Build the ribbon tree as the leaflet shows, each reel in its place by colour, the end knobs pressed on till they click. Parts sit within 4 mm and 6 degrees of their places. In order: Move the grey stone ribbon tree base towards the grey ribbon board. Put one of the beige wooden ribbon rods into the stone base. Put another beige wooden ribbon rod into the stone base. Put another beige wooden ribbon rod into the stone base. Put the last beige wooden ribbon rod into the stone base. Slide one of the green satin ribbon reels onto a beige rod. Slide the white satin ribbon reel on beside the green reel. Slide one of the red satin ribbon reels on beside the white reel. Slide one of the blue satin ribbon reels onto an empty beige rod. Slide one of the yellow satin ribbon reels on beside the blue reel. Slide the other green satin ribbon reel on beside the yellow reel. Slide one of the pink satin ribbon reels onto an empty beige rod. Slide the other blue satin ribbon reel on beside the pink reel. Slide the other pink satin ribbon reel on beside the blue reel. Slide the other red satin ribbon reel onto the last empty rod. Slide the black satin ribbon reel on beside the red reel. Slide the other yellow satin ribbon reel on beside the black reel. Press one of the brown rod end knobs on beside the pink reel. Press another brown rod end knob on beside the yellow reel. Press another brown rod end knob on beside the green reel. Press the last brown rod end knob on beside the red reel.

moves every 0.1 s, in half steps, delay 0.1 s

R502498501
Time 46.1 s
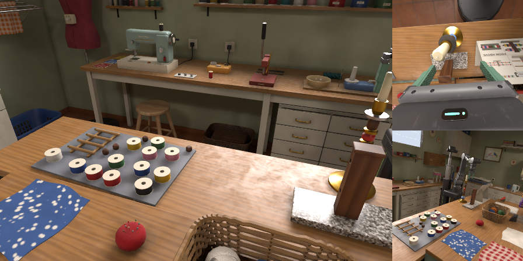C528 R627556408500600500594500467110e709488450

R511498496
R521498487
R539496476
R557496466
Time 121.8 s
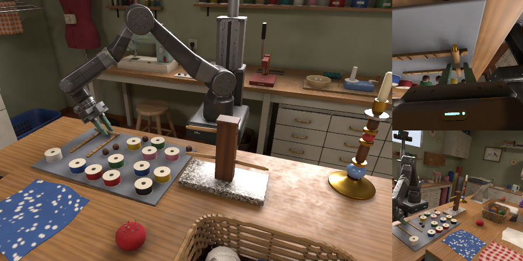C528 R408635498553582478538500593027e446525519

hold
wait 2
R502484501
R504468502
R514460502501498503500
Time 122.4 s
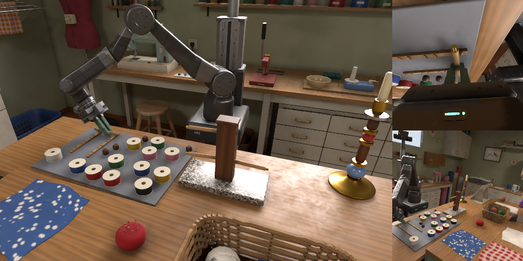C528 R408634498553582478538500593010e447525519

R530458502
R549450502505492504500
R565442501509484509500
R578436497513476515500
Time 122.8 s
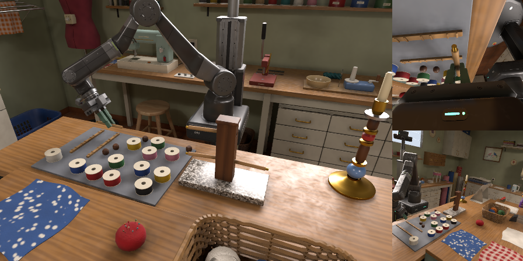C528 R412626498552583479537500593010e454516520

R583436495517468521500
R585440492518460523500
R584444487519454526500
R582448484516452527500
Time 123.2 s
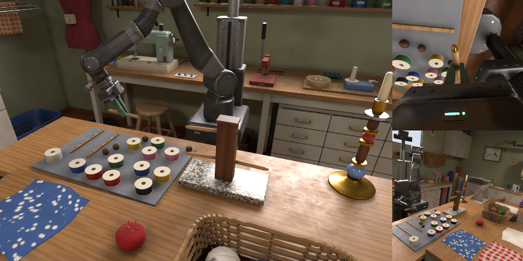C528 R430612497542591501514492599010e476501518

R581452479515450526500
R576458477512450523500
R573464473510448522500
R570468470510448522500
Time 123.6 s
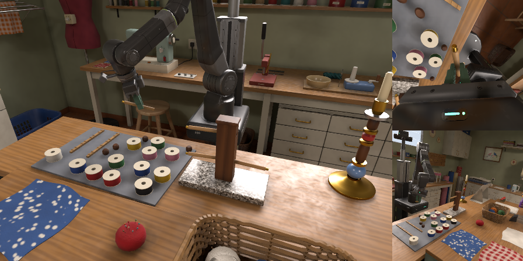C528 R447602492518595523480480596010e500491519

R570470470509448519500
R567476467507448518500
R566480466507446518500
R565482463507446518500
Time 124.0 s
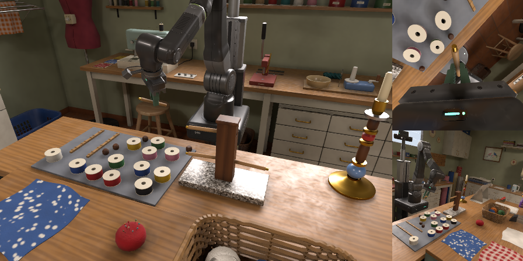C528 R460596487495595532452470582010e515487525

R564484460505446518500
R564486459505446518500
R565490457507446518500
R566492455507448518500
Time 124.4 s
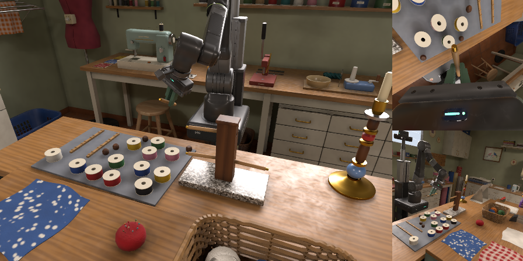C528 R474592478469590529428457555010e523486529

R565494452507448518500
R568498451509448519500
R569500448511448520500
R573504445510448522500
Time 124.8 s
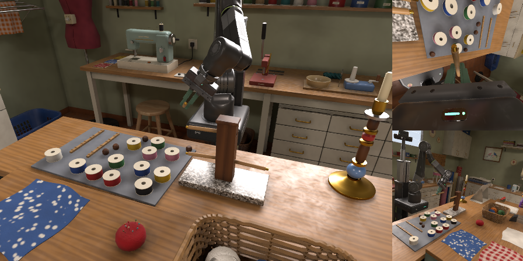C528 R490591467444581515421442517010e528486529

R575506444510448522500
R579508441509448524500
R580510439508450526500
R583514436508452527500
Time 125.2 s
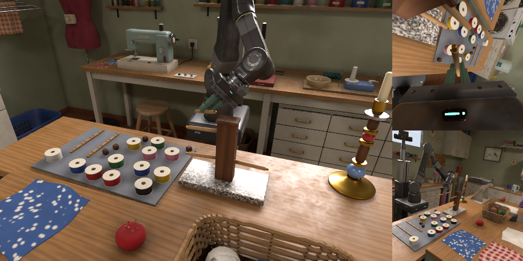C528 R507591454428569496432428483010e536488521

R586518435507454529500
R588520434506456531500
R588522436505460528500
R584524439503466523500
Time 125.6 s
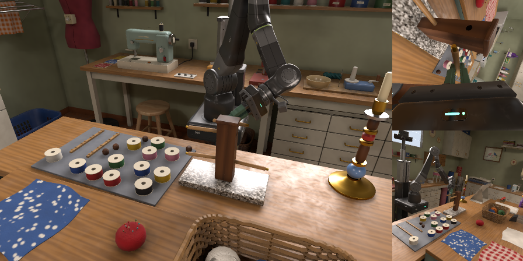C528 R523594442420555475456419462010e549494509

R578526443500472520500
R565524452499480513500
R550520461498488505500
R529512474497494501500
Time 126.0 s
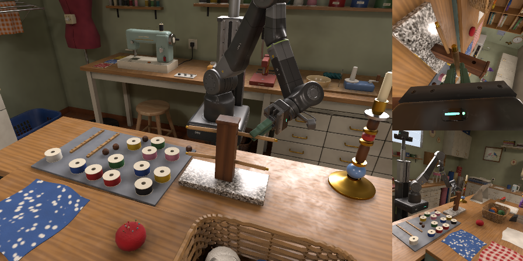C528 R542599429420542457481414453010e562502499

R514506482
R504502491
R500500496499500497500
hold
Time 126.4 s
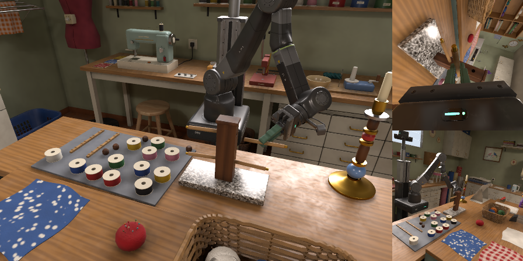C528 R548602424421540453483413453010e565505496

hold
hold
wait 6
R495500502
hold
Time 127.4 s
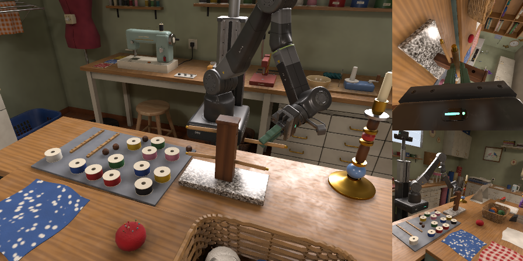C528 R548602423422541453483413453010e565505497

hold
hold
R496490494
R491482485
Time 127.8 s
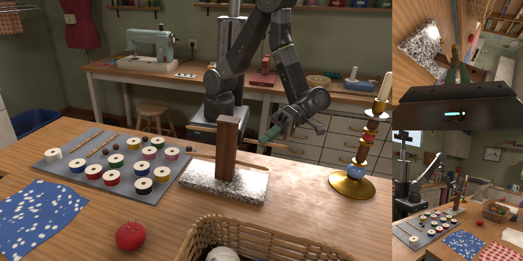C528 R547602423422541453483413453010e565505496

R486476476
R484470473
R484468473
R482470477
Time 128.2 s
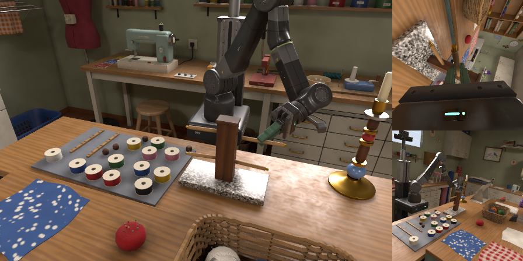C528 R545596418422541453482413453010e562504496

R482480486
R482490496
R483496503
R484498506
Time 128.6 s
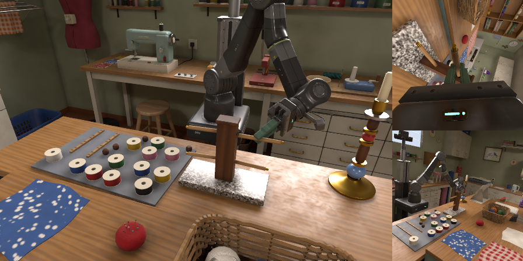C528 R541593415422541453483413453010e558502496

R486498507
R486498507
R484498506
hold
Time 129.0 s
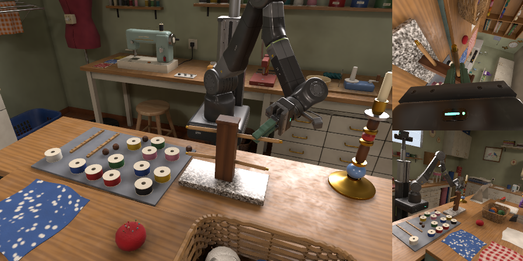C528 R540593416423541452483413453010e557501498

R487500505
hold
hold
hold
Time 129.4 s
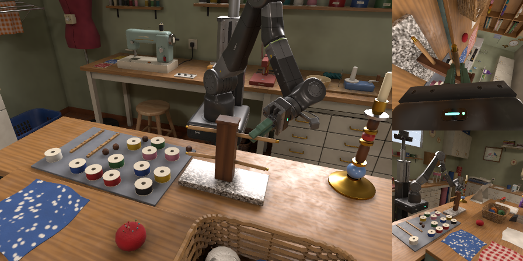C528 R538593416421541454482413453010e557501497

R502500501
R503500499
hold
hold
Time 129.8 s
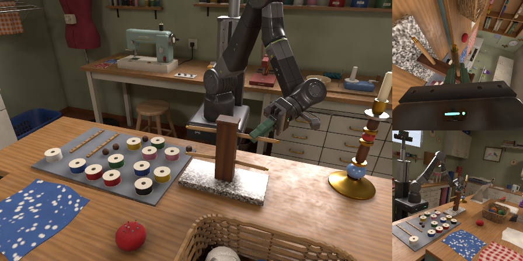C528 R538593416421541453483413453010e557502497

hold
R489500504
R479500508
R474500510
R479500508
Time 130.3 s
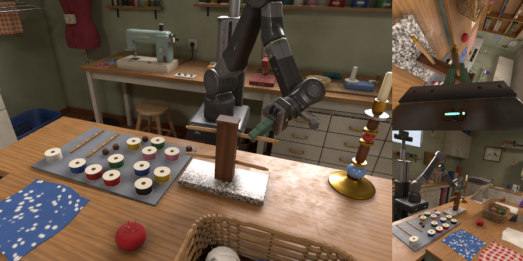C528 R537593417422541453483413453010e556501497

R487500505
R492500503500500500514
hold
hold
